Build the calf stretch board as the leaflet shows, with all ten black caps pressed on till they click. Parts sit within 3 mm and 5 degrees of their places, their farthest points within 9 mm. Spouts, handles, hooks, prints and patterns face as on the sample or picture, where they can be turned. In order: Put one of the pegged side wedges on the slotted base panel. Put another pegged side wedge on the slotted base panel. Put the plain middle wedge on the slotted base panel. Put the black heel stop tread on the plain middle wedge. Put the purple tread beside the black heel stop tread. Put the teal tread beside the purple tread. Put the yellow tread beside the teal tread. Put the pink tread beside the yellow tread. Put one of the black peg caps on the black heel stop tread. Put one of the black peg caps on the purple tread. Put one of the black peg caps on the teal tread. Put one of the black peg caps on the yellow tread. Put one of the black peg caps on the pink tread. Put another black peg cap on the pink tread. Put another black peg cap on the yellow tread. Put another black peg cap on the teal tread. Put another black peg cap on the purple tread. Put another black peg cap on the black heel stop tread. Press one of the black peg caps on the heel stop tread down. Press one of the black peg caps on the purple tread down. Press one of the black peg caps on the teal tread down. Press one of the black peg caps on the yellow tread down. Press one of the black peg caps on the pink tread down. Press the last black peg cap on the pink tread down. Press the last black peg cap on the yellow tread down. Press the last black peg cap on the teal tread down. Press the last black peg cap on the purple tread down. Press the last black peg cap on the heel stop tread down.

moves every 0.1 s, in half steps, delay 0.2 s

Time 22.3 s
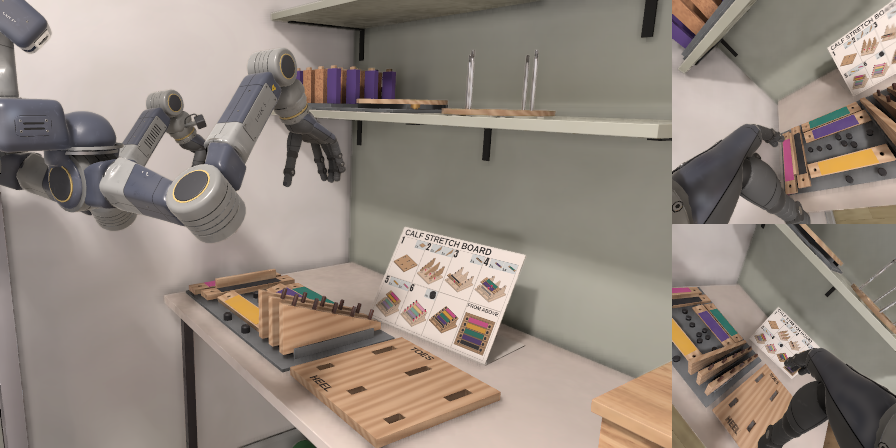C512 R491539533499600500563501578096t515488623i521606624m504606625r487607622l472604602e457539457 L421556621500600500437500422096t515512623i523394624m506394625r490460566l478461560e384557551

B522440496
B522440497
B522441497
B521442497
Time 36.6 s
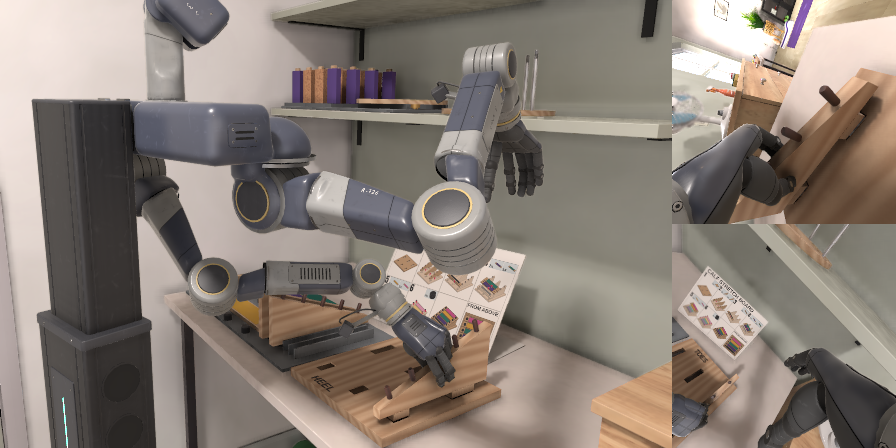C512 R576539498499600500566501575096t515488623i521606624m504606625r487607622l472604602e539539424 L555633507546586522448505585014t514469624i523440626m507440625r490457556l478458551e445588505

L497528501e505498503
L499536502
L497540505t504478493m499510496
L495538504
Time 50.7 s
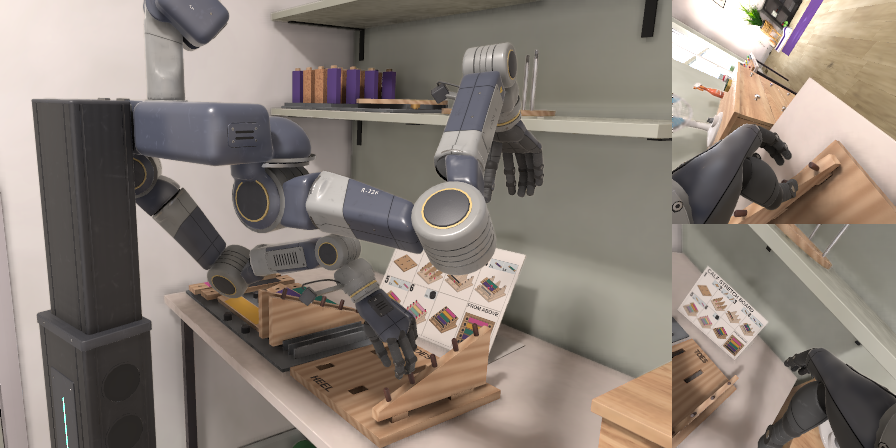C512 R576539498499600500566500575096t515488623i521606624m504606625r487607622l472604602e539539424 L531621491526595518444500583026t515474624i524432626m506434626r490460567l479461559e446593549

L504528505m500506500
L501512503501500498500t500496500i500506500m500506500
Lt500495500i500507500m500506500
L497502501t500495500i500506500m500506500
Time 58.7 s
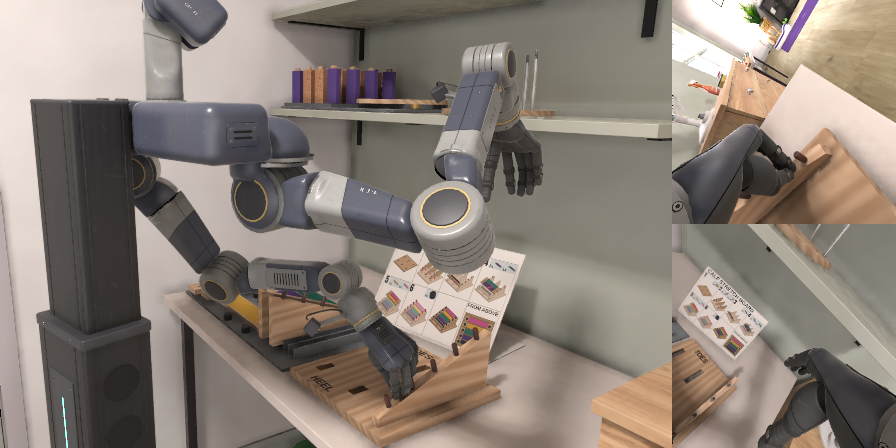C512 R576539498499600500566500575096t515488623i521606624m504606625r487607622l472604602e539539424 L534633493529594519444501583000t515459624i523454624m507455624r490457556l478458551e443597549

L489456494t499517501i501481501m500483502r500502507l500501504
L496438500t499517501i500483500m500481502r500501504
L532428521502500501500i500488500m499487501l501502504
L571430546r500500502
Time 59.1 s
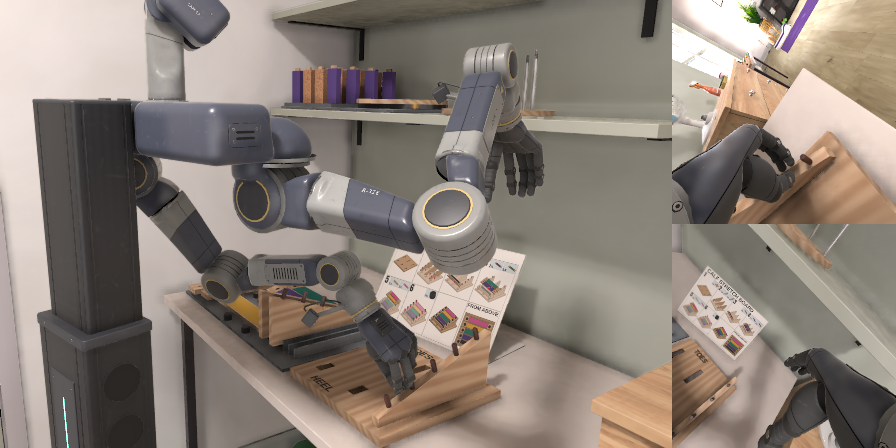C512 R576539498499600500566501575096t515488623i521606624m504606625r487607622l472604602e539539424 L532627493528594519444500583013t515468624i524439626m507440625r490459562l478460555e443596549

L598444563502500501500l501501503
L606466569504500502500r500500502
L596502562r500500502
L581536552
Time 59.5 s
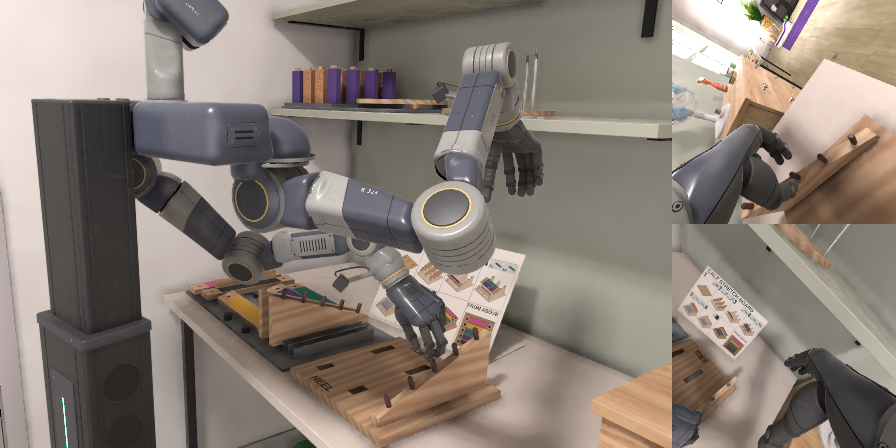C512 R576539498499600500566500575096t515488623i521606624m504606625r487607622l472604602e539539424 L549614503527594521444498583029t515475624i524432626m506431626r490459564l479462559e454586550

L553554537
L526554520501500498500
L507538508
hold
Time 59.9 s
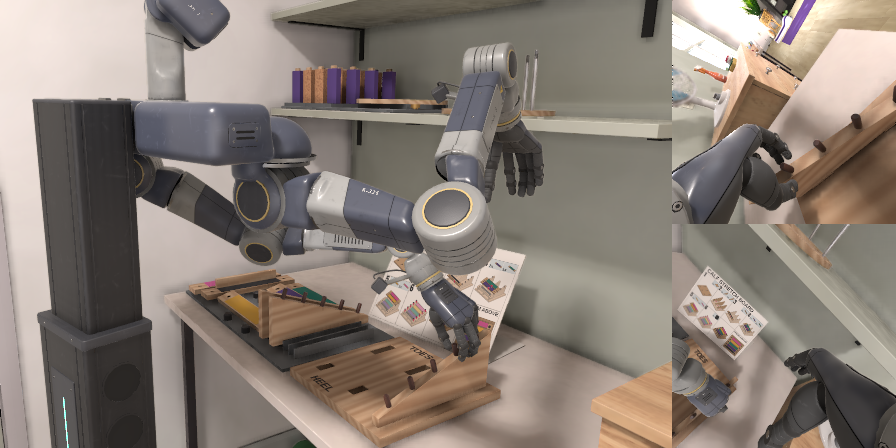C512 R576539498499600500566500575096t515488623i521606624m504606625r487607622l472604602e539539424 L565622513526594521444497583029t515475624i524431626m506431626r490459566l479462560e464573546

L496502500
hold
hold
hold
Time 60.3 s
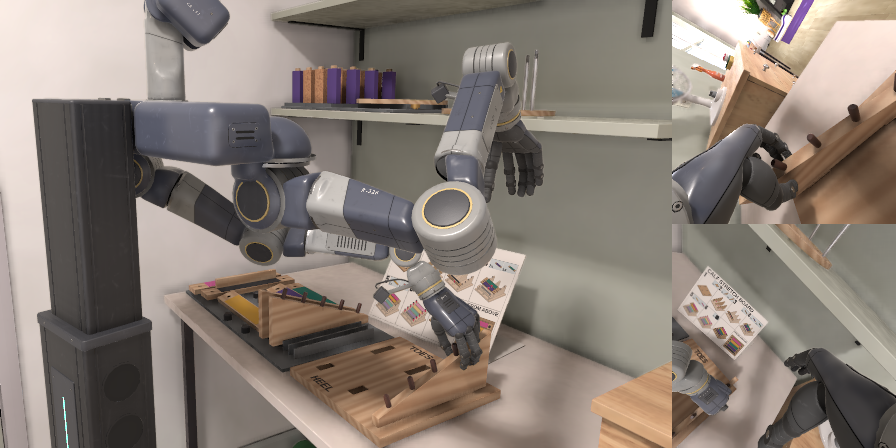C512 R576539498499600500566500575096t515488623i521606624m504606625r487607622l472604602e539539424 L565625514527594522444497583029t515475624i524431626m506431626r490459566l479462560e464573544

L498500499t500494501i500506500m500507500
Lt500489501m500511500
Lt500490500i500506500m500506500
L496500500i500506499m500505499
L494502503498500499500t501490496i499505498m500505497r500500499l500499499
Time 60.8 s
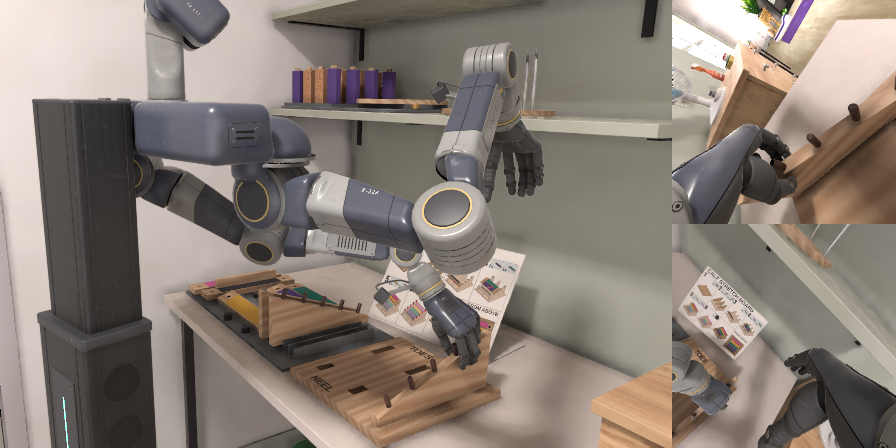C512 R576539498499600500566500575096t515488623i521606624m504606625r487607622l472604602e539539424 L566626514527594522444497582017t515469625i524437626m506438626r490459566l479462560e464573543

L493502505495500497500t502482493i498508497m500510495r500500497l501500498
L492504507493500496500t503479492i498509497m499511495l501500497
L492504507495500497500t503478492i498511496m499512494r500500497l501500497
Lt503476491i498513496m499514494r500500497
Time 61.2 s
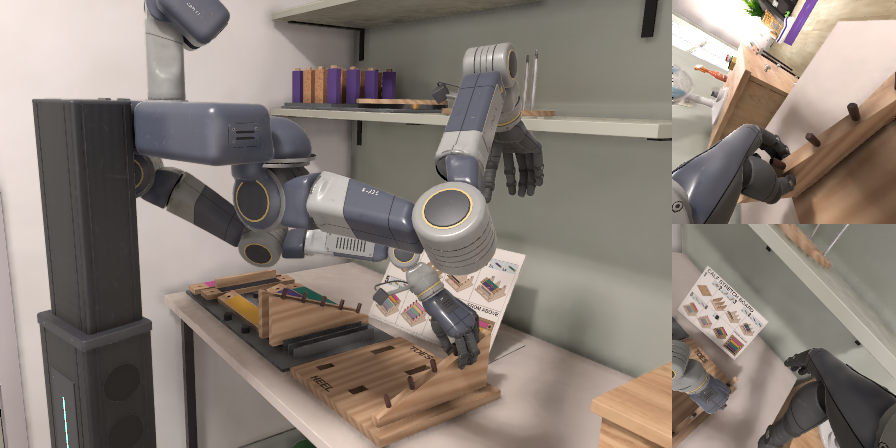C512 R576539498499600500566500575096t515488623i521606624m504606625r487607622l472604602e539539424 L566626514528594519444500583014t515467624i523438625m507438626r490459564l479461558e464574544

L494502503t504475490m500515493l501500497
L495502502500500500500r500500497
L495502502l500500498
Lr500499497l500499498
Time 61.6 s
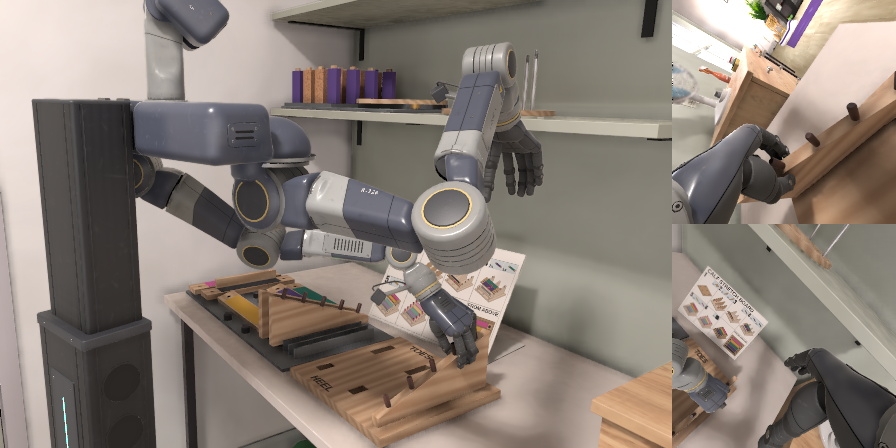C512 R576539498499600500566500575096t515488623i521606624m504606625r487607622l472604602e539539424 L565626515529594518444502583014t514467624i523438625m507438625r490460561l479461555e462575545

Lt502481494i499510497m499511496
L497502501500500500500t501494498i500503499m499504499r500500501l501500500
L499502502t500501500i500499500m500499500l500500501
Lt500502500i499498500m500498500
Lt500503500i499497500m500497500l500501501
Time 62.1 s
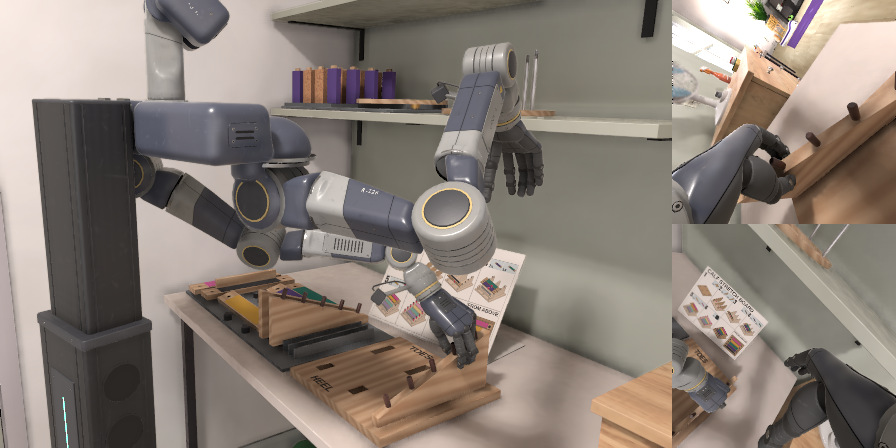C512 R576539498499600500566500575096t515488623i521606624m504606625r487607622l472604602e539539424 L565626515530594517444503583015t515468624i524438625m507438626r490459559l479461553e462576546

L497498501t500504500i500496500m500496500
L496494498t500506500i500495500m500495500r500500502l500500502
L494492499i501497500r500500503l500500502
L492488498m499498500r500500504
